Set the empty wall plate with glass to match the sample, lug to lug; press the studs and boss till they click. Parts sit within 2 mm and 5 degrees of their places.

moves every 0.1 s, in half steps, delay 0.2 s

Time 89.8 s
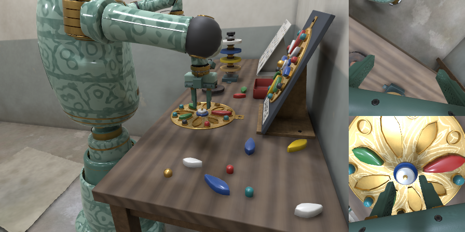C525 R517591465500600500593500462043e513521396 L501550575500600500495500600110e444503620

R483492384500500500497
R479498381
R476500383
R471500383
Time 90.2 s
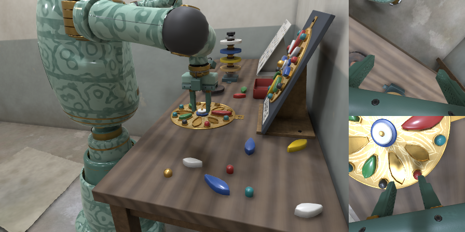C525 R515587442500600501593500462040e503516376 L501550575500600500495500600110e444503620

R465500384
R455500386
R448500390
R442502392
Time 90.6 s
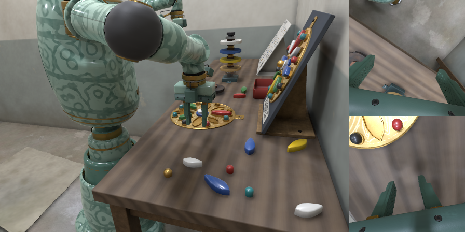C525 R509587420500600501593500462040e482512355 L501550575500600500495500600110e444503620

R440502396
R440504402
R446508413
R455516428
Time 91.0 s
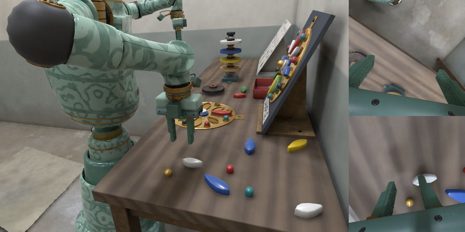C525 R496588393501600500593499462040e452509344 L501550575500600500495500600110e444503620

R466522447e442496503
R481524469e475502503
R490522485e494502501
R496512495
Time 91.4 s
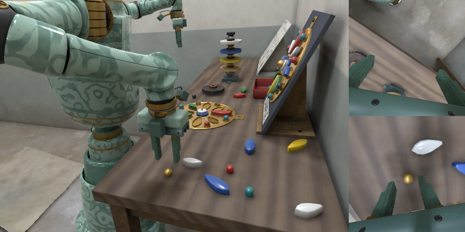C525 R488591379500600500593500462040e432507344 L501550575500600500495500600110e444503620

hold
hold
hold
R502510499
R504522498
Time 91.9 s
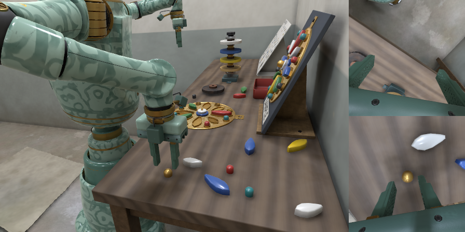C525 R487594378500600500593500462040e432507344 L501549575500600500495500600110e444503620

R502524499
R500520500
R500514500
R497510499
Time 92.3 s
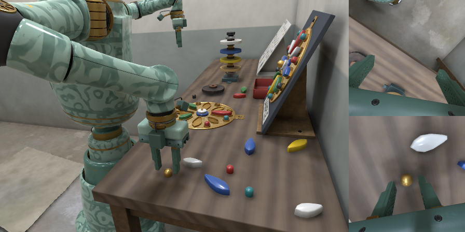C525 R488598378500600500593500462040e434508343 L501550575500600500495500600110e444503620

R498508501
R500504500500500500471
hold
R500500500
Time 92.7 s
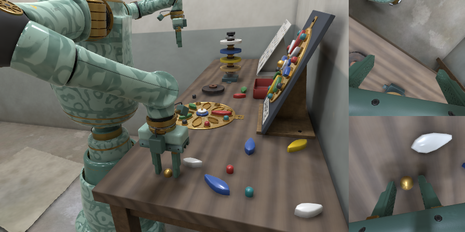C525 R488600378500600500593500462040e436508343 L501550575500600500495500600110e444503620

hold
R500496500
R501478502
R503458507
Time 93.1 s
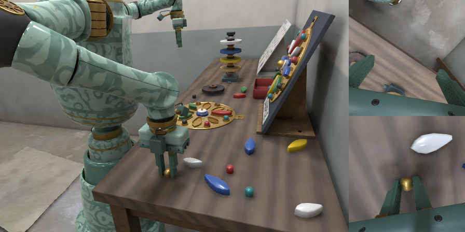C525 R488601378500600500593500462022e436508343 L501550575500600500495500600110e444503620

R515448528
R531448552
R547464575
R557482592
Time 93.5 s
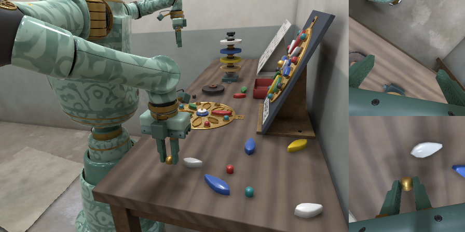C525 R490591382500600500593499462022e435507343 L500549575500600500495500600110e444503620

R560494602
R559498605e640508533
R554498605e633506548
R549498608e627506562
